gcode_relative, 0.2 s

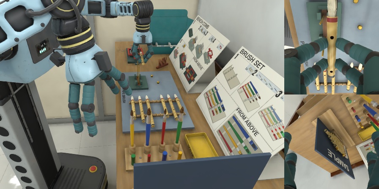R 410 -306 305, 26 0 -97, 33 94 9, 112, tips 19 -66 131, 19 66 131, -19 66 131, -19 -66 131. L 412 256 157, 1 0 -100, 97 24 1, 6, tips 19 12 129, 19 -11 129, -19 -11 130, -19 11 129. Base. Camera 532 -643 583, -11 81 -57, 99 14 2

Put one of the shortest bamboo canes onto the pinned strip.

T2 G91 G1 X-10.3 Y3.1 Z-4.7 A0.2 B0.5 C0.5 S0.0
